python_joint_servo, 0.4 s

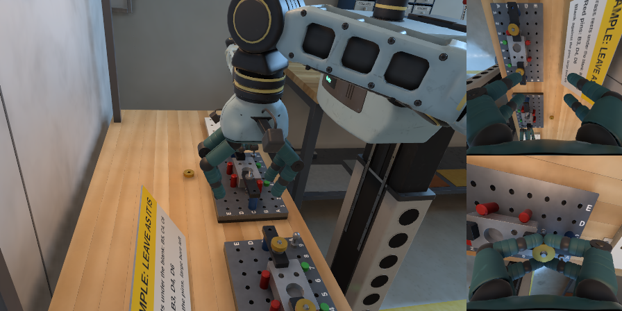R joints 64 46 -84 133 -112 92 -15, 312 -111 68, 0 0 -100, 19 -98 0, 0, tips 19 -9 107, 19 7 107, -19 6 108, -19 -6 108. L joints 122 73 -108 117 -76 97 44, 403 300 251, 0 0 -100, 100 -1 0, 64, tips 19 40 124, 19 -39 124, -19 -40 124, -19 40 124. Torso joints 739. Base. Camera 513 667 516, -20 -84 -50, -98 18 9
right.servo_j([1.113, 0.803, -1.470, 2.322, -1.958, 1.612, -0.270])
right.gripper.move(0.000)
right.move_thumb(0.019, -0.009, 0.107)
right.move_index(0.019, 0.007, 0.107)
right.move_middle(-0.019, 0.006, 0.108)
right.move_ring(-0.019, -0.006, 0.108)
left.servo_j([2.132, 1.268, -1.880, 2.050, -1.322, 1.698, 0.761])
left.gripper.move(0.064)
left.move_thumb(0.019, 0.040, 0.124)
left.move_index(0.019, -0.039, 0.124)
left.move_middle(-0.019, -0.040, 0.124)
left.move_ring(-0.019, 0.040, 0.124)
torso.move(0.739)
base.move(0.000, 0.000, 0.000)

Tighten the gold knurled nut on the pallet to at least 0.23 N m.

right.servo_j([1.006, 0.784, -1.365, 2.319, -2.001, 1.684, 0.856])
right.move_thumb(0.019, -0.004, 0.103)
right.move_index(0.019, -0.001, 0.101)
right.move_middle(-0.019, -0.002, 0.100)
right.move_ring(-0.019, 0.003, 0.100)
left.servo_j([2.131, 1.266, -1.880, 2.048, -1.322, 1.697, 0.760])
left.move_thumb(0.019, 0.041, 0.124)
left.move_middle(-0.019, -0.039, 0.123)
